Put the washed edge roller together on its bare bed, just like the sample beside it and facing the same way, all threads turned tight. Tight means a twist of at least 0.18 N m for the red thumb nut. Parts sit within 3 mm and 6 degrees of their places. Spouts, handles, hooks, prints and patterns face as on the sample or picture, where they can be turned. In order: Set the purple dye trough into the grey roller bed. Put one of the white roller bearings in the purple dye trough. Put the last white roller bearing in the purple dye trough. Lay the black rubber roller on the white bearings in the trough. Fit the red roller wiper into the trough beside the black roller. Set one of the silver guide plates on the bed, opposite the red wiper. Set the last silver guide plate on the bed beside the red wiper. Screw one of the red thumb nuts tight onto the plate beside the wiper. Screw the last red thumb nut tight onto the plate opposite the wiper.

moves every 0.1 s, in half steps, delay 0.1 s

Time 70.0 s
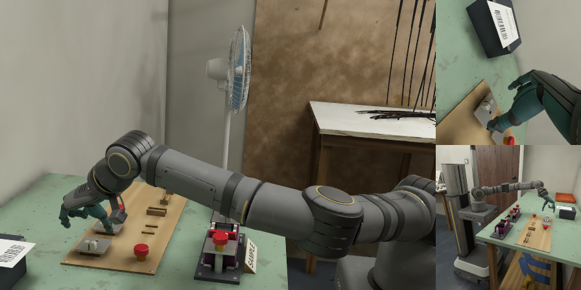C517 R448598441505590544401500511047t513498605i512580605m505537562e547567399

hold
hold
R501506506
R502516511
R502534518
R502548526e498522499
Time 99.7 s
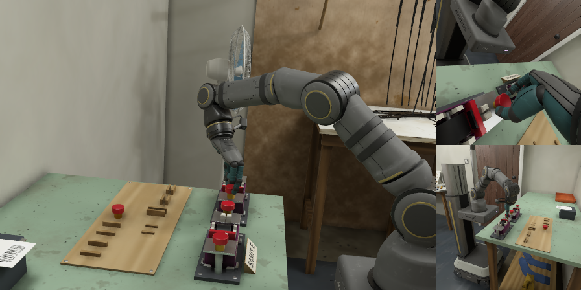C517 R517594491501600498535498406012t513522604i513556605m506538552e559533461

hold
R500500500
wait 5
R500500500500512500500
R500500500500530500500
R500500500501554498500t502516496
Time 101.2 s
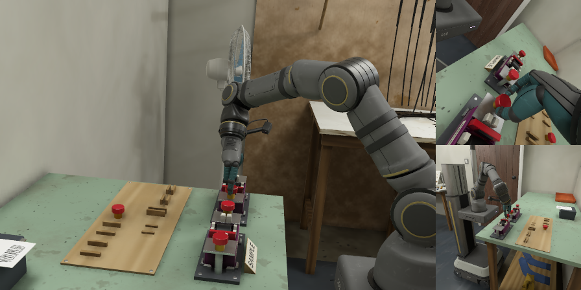C517 R517594491501600500462500407012t512522604i513555605m506538552e569524457

R499500502500644500500
R500500500500644500500
R500500500500644500500t504516496
R500502500502642501500
R502502501502628501500
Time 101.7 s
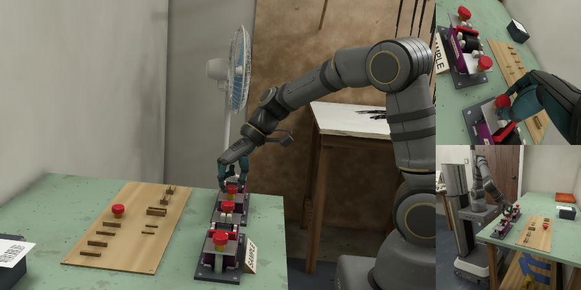C517 R517594491501600499404501472013t512522604i513555605m506538552e582515448

R502502501502610501500
R500502500502596501500
R498502499503586499500
R498500499502578501500
R497500498502574501500
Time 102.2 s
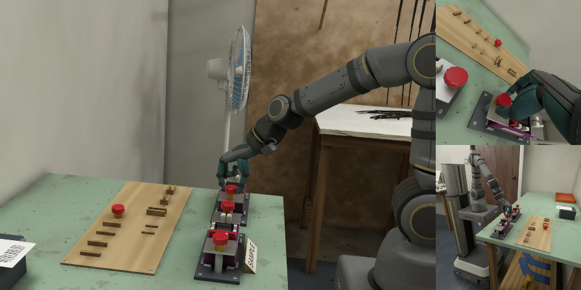C517 R517594491501600499412501548012t513523604i513557605m506538552e597511440

R497500498502572501500
R496502499501580498500
R497500501503592499500
R498500503504606498500
R498500503506620499500
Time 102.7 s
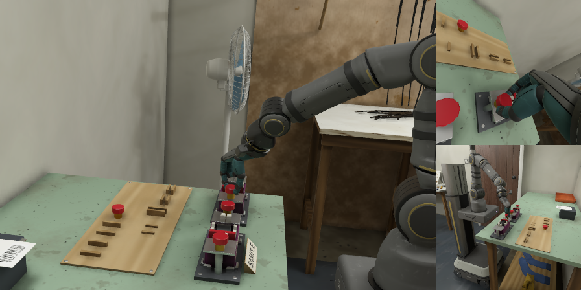C517 R517594491500600498453502588011t512524604i513558605m506538552e594511439

R498500503506632499500
R498500503504640498500
R498500503504644498500
R499500502502646497500
R499500502502646497500
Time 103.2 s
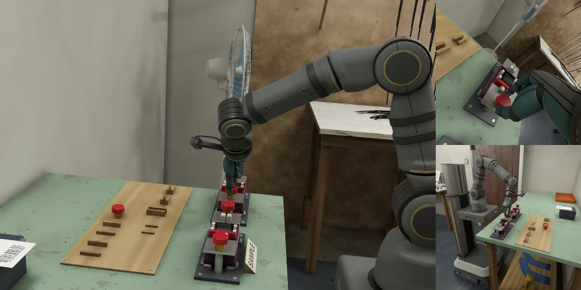C517 R517594491499600499534501594012t513523604i513556605m506538552e581514441

R500502500499646497500
R500502500499646497500
R500502500499644497500
R500500500499640497500
R498500499499622497500
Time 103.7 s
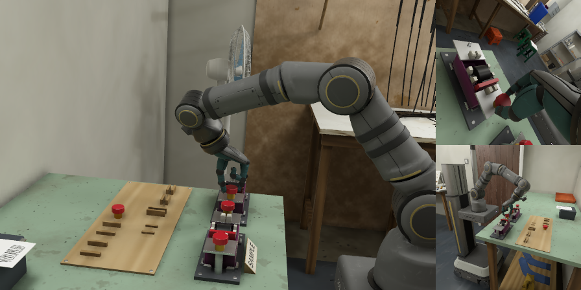C517 R517594491499600501598501522012t513522605i513556605m506538552e562525447

R499500502498598496500
R499500502497562498500
R499500502498532499500
hold
hold
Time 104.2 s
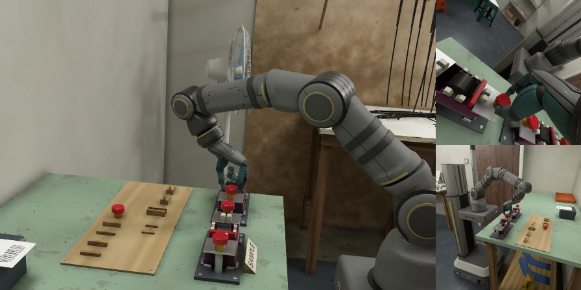C517 R517594491500600500595500469012t514522605i513556605m506538552e555533454

hold
R500500500500498500500t502514496
R500502500500490500500t501507498i501493498
R500502500500476500500t500499500i500501500
R500500500500452500500
R500500500500428500500t500499500i500502500
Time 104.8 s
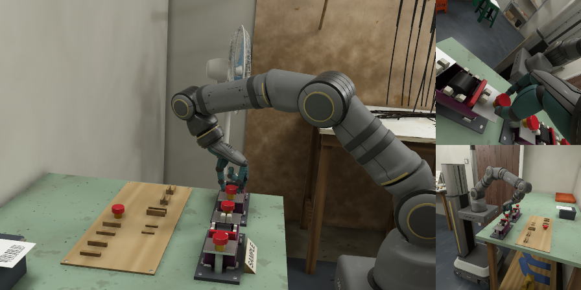C517 R517594491500600500597500476014t514521605i513558605m506538552e556532452

R499500502500400500500t499498500i500502500
R499500502500380500500t499497500i500503500
R500498500501366498500t499494500i500505500m500499504
R500498500501360498500i500504500m500500505
R500498500501356498500t499497500m500500506
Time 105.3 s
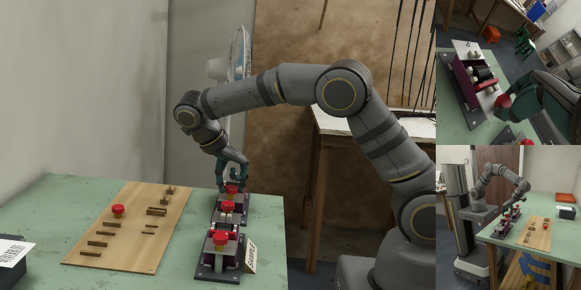C517 R517595491499600500593501538019t513518605i513561605m506538553e562525446

R498498499501356498500m500500505
R498498499500356500500m500500504
R498498499500356500500m500499504
R499500497500356500500
R499500497500358500500
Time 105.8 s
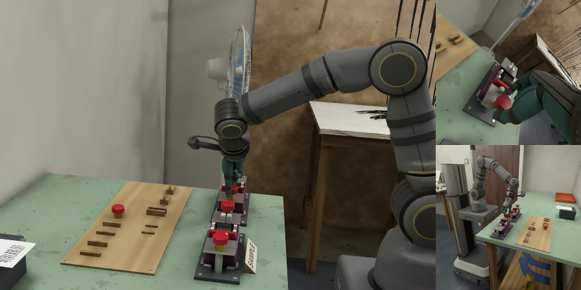C517 R517594491500600500519500598023t513515605i513564605m506537561e581514440

R499500497500374500500
R498500499500392500500
R499498502502406501500
R499498502502414501500
R499498504502422501500
